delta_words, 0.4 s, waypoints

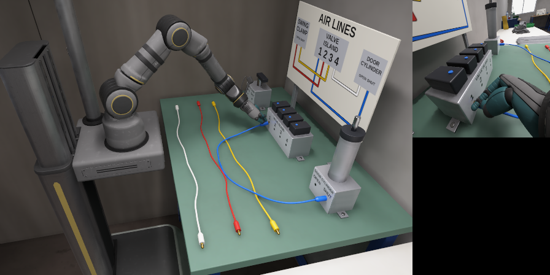R 236 602 978, 72 64 28, 22 17 -96, 0, tips 10 44 97, 18 23 95, 5 38 53. Base. Camera 655, 0 58 82, 100 0 0

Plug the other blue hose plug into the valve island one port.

R right 3 down 6 near 1 tipaway 0t507520490i503487489m500500501 B500500500
